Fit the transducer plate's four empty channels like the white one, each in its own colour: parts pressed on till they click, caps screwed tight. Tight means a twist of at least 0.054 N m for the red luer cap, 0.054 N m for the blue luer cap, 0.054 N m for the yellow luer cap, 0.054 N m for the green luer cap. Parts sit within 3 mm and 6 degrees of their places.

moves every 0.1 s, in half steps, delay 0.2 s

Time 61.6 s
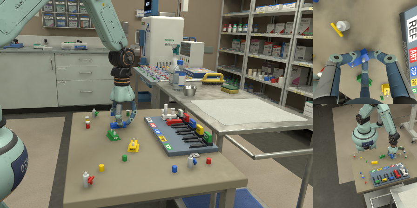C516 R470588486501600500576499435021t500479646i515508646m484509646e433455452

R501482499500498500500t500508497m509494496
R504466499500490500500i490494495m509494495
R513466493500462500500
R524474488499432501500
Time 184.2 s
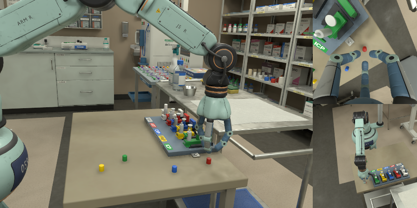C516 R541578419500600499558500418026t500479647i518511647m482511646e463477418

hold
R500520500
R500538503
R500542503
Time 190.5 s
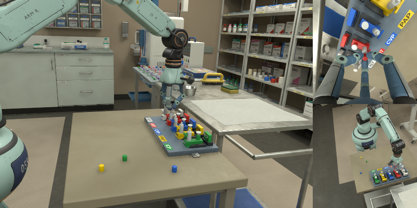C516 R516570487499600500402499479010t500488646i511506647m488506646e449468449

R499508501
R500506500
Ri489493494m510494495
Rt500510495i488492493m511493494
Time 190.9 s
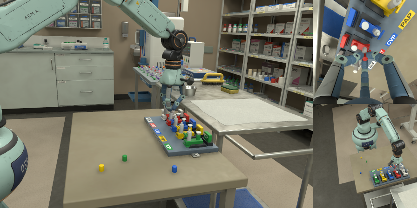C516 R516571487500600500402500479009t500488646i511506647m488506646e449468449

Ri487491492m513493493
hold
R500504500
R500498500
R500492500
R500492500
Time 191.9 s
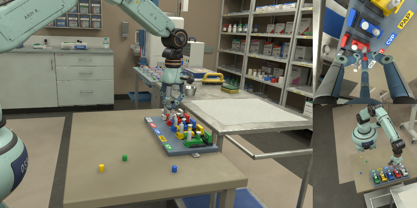C516 R516570487500600500402500479009t500488646i511506647m489507646e448468449

R501502499
R503504500499500501500
R503502500
hold
R500502500
R500506500
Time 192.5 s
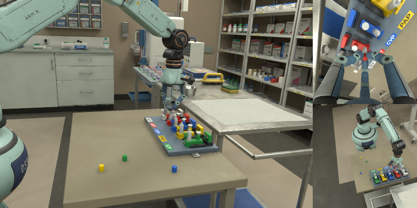C516 R516570487499600499402499479009t500488646i511506647m489507646e449469449

R499508501
Ri486492492m512492493
R500502500
hold
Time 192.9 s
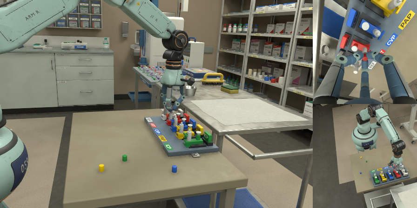C516 R516571487499600499402499479009t500488646i511506647m489507646e449469449

Rt500507496i491494495m508495495
hold
R500502500
R500504500
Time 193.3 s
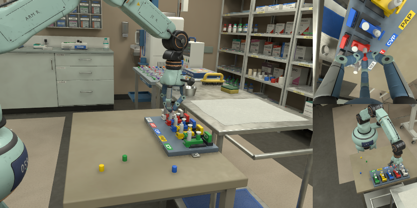C516 R516571487499600499402499479009t500488646i511506647m488506646e449469449

R500506500500504500500
R500504500500520500500
R500502500500542500500
R501502499500568500500t500509496i489493494m510494495
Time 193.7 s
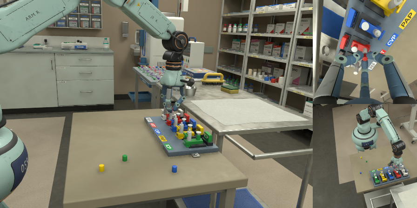C516 R516572487499600499402499482009t500488646i511506647m488506646e449469450

R500502497500590500500t500510495i488492493m512493494
R499502499500606500500t500511495i487492492m512492493
R499504499500614500500
R499504499500616500500
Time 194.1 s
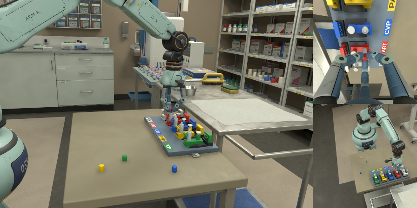C516 R516572487499600499407499536009t500488646i511506646m489507646e449469449

R499502499500618500500
R499502499500620500500
R499504499501618501500
R497504500501618501500
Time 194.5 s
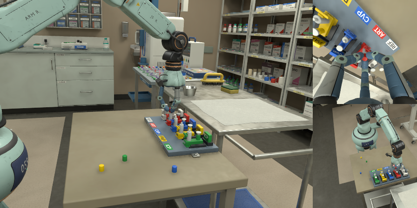C516 R516572487500600500467500595009t500488646i511506646m489507646e449469449

R497502500500618500500
R499502501500618500500
R500502500500618500500
R500502500500618500500
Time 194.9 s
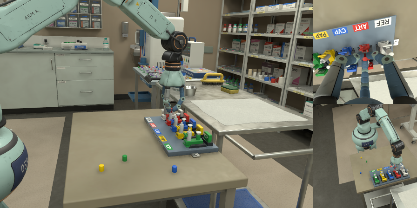C516 R515572487500600501552499585009t500488646i511506646m489507646e449468449

R500502503501618499500
R500502503501618499500
R501502501500618500500
R501504501500618500500
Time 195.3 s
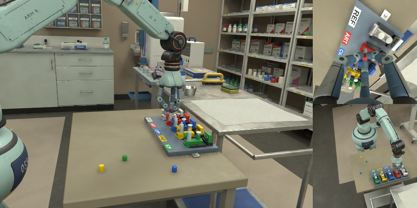C516 R515572487501600501599498514009t500488646i511506646m489507646e448468449

R501502501501618499500i486494493m511491493
R501502501501618499500
R501502501500618500500
R501504501500618500500
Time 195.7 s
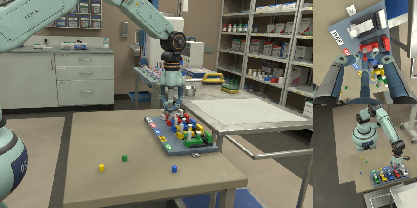C516 R516572487502600500574498433009t500488646i510506646m489507646e448468449

R503504500501618499500
R501502499501618499500
R501502499500616500500
R503504500501606501500
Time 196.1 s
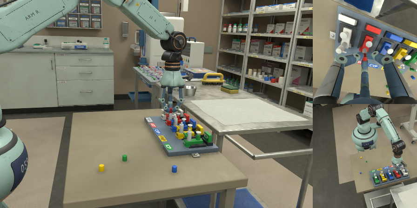C516 R516572487501600499496499400009t500488646i510506646m488506646e449469450

R500504500500588500500
R500502500500550500500
R500502500500516500500
hold
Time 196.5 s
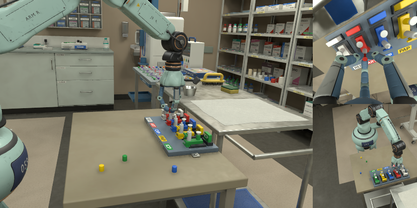C516 R516572487500600498432499427009t500488646i510506646m488506646e449469450

hold
Rt500508496i490494495m509493495
Rt500503499i497498499m503498499
Rt500499500i501501500m499501500
Rt500497500i502502500m497502500
Rt500497500i502502500
hold
Ri502501500m500499500
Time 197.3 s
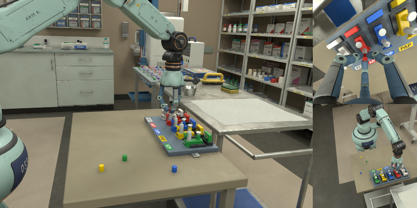C516 R516572487500600499430499429013t500486647i512507647m487508646e449469450

Rt500499500m501500500
R500500500500498500500t500497500i503501500m498501501
R497498500501480499500t500497500
R497496500503460500500m498501500
R497498500501436501500t500499500
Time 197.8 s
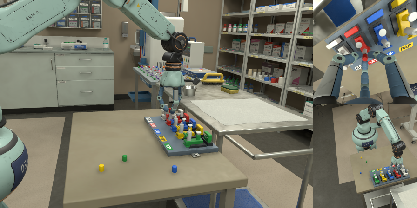C516 R516573487500600498430499428018t500484647i514509647m486508646e449470450

R499500499500416500500
R500500500500400500500
R500500500500392500500
R500500500500388500500
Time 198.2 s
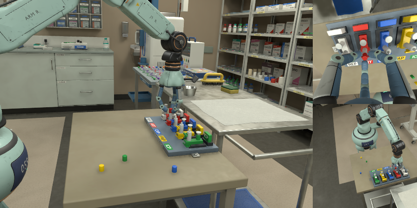C516 R516572487500600500468500405021t500481647i516509647m484509646e449469449

R500500500500388500500
R500500500500388500500
R500500500500388500500
R499500499499388501500
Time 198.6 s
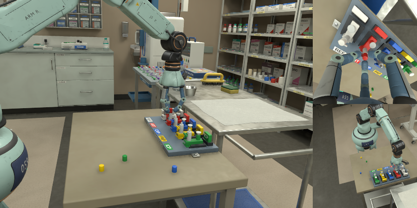C516 R516572487500600500548500412022t500481647i516509647m484509646e449468449

R499500499497388500500
R500500500500388500500
R500500500500388500500
R501500499500388500500
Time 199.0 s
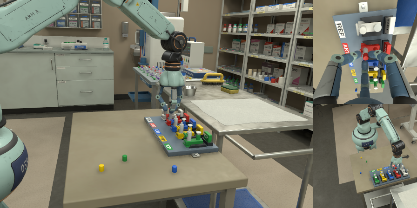C516 R515572487500600499597500476022t500481647i516509647m484509646e449468449

R500500500500388500500
R500500500500388500500
R500500500500388500500
R503500500497388500500
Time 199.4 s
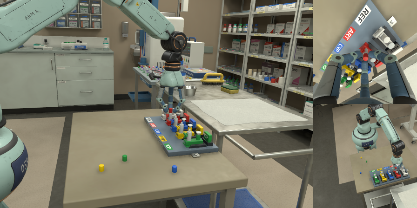C516 R515572487500600500583500556022t500481647i516509647m484509646e449468449

R503500500497388500500
R500500500500390500500
R499500499500388500500
R500500500500388500500
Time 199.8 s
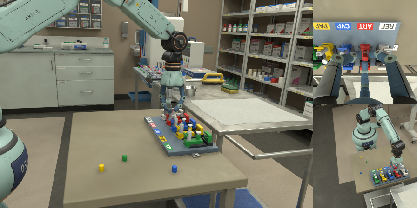C516 R516572487500600499515500599022t500481647i516509647m484509646e449469449

R501500501500388500500
R501500501500388500500
R500500500499390499500
R499500501499402499500
